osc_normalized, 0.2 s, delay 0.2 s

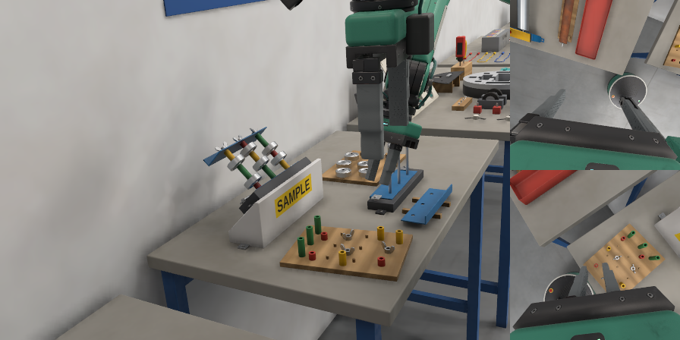R 526 85 210, 22 36 -91, 86 -51 0, 28. L 391 580 453, 0 0 -100, 0 -100 0, 110. Base. Camera 264 1134 611, 43 -84 -32, -90 -43 -10

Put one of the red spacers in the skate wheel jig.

[-0.015, 0.023, -0.269, 0.000, -0.016, -0.541, 0.48, 0.005, -0.007, 0.002, 0.000, 0.000, 0.000, -1.00, 0.000, 0.000, 0.000]
